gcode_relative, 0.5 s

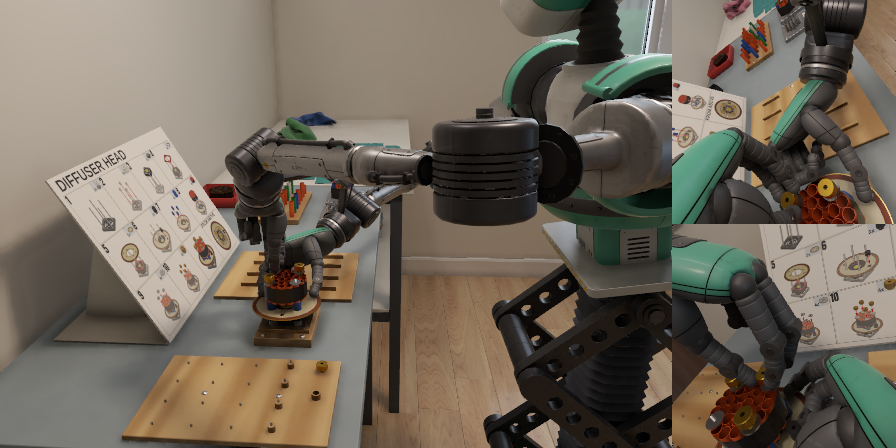R 526 91 878, 2 86 -51, 100 -2 1, 46, tips 18 5 125, 15 89 126, 6 44 74, -10 40 66, -21 39 59. L 545 96 930, 0 1 -100, -20 98 1, 8, tips 15 -36 124, 24 -58 124, 6 -59 124, -10 -43 56, -22 -42 51. Base. Camera 375 927 1296, 8 -94 -34, -100 -8 -2

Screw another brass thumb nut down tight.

T1 G91 G1 X0.0 Y0.0 Z0.0 A0.0 B0.0 C0.0 S46.6
T1 M100 (thumb) 0.4 -0.6 -0.9
T2 G91 G1 X0.2 Y-1.5 Z-0.1 A-0.2 B-0.3 C-60.8 S0.0
T2 M100 (thumb) 0.2 2.2 0.9
